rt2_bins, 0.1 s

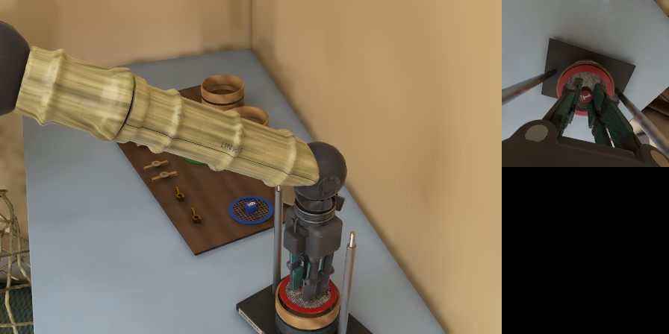R 839 -464 118, 0 1 -100, 55 -83 -1, 21. Base. Camera 693 -1276 942, 5 81 -58, 100 -6 0

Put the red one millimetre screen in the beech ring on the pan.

0 128 128 120 128 128 128 255 128 128 128
